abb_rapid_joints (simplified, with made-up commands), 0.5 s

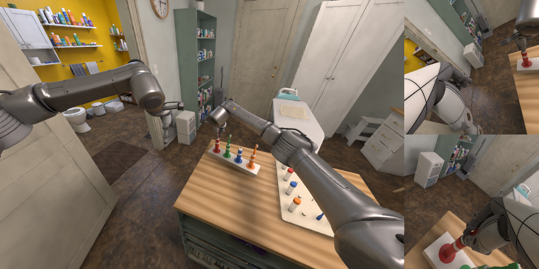R joints 71 32 -50 56 -144 74 -123, 842 -167 158, 4 -2 -100, 92 -38 4, 0, tips 18 45 133, 26 59 135, 6 62 135, -11 46 60. L joints 89 53 -65 101 -113 84 -113, 638 94 338, 0 0 -100, -100 0 0, 104, tips 9 10 133, 25 -112 135, 6 -113 135, -11 -113 131. Torso joints 785. Base. Camera 146 -7 661, 82 -7 -57, -8 -100 0
T_ROB_R: MoveAbsJ [70.8,31.8,-50.0,55.7,-144.1,73.9,-122.9], v10, fine, tool0;
T_ROB_R: g_MoveTo 0.0;
T_ROB_R: Set_thumb [17.6,44.7,133.4];
T_ROB_R: Set_index [25.8,58.5,135.1];
T_ROB_R: Set_middle [6.0,62.2,135.3];
T_ROB_R: Set_ring [-11.3,46.2,60.1];
T_ROB_L: MoveAbsJ [89.5,53.4,-64.7,100.7,-112.5,83.9,-113.4], v10, fine, tool0;
T_ROB_L: g_MoveTo 103.7;
T_ROB_L: Set_thumb [8.8,9.9,133.1];
T_ROB_L: Set_index [24.9,-112.5,134.8];
T_ROB_L: Set_middle [6.5,-112.6,135.3];
T_ROB_L: Set_ring [-11.4,-113.2,131.3];
Set_torso [785.1];
Set_base [0.0,0.0,0.0];

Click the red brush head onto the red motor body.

T_ROB_R: MoveAbsJ [70.5,31.6,-50.1,55.4,-144.3,73.4,-122.8], v20, fine, tool0;
T_ROB_R: g_MoveTo 7.0;
T_ROB_R: Set_thumb [15.6,34.5,133.2];
T_ROB_R: Set_index [26.8,67.5,135.1];
T_ROB_R: Set_middle [7.0,68.2,134.3];
T_ROB_R: Set_ring [-10.3,43.2,67.2];
Set_base [0.1,-0.1,0.0];
